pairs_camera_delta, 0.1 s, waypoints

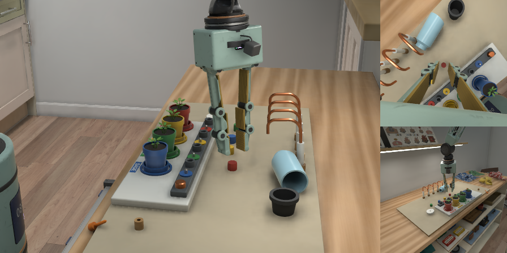R 91 31 1197, 7 96 26, -88 18 -45, 33. Base. Camera 1412, -1 -93 -37

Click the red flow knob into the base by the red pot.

position x=-1 y=+8 z=+3 rotation rx=+0.1 ry=+0.0 rz=-0.2 | base forward=+0 left=+0 turn_left=+0.0
